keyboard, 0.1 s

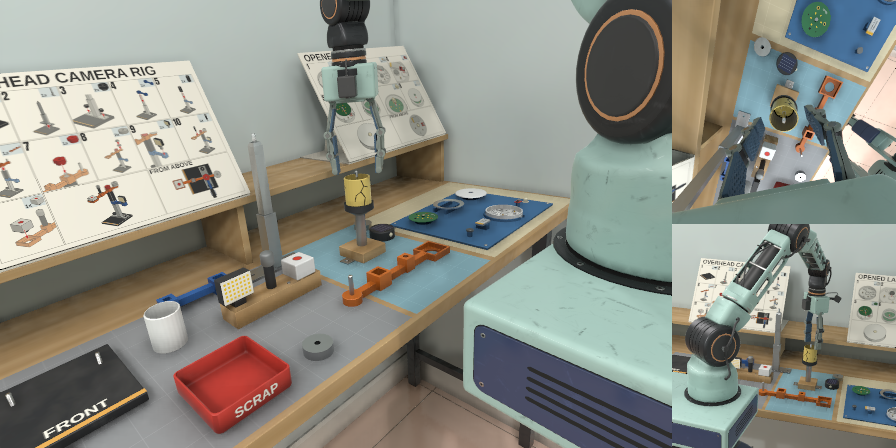R 24 182 829, 0 100 0, 98 0 -19, 72. Base. Camera 1227, -3 35 94, 100 9 0

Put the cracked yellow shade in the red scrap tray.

> a1 f7 s2
